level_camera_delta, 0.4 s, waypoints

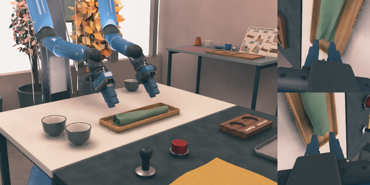R -96 392 1212, 43 76 -49, 50 -65 -57, 25. L 80 393 1366, 43 76 -49, -50 65 57, 23. Base. Camera 1316, 1 27 96, 100 -2 0

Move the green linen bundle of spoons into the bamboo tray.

R436448520520500519569 L487448567520500518569 B500500500
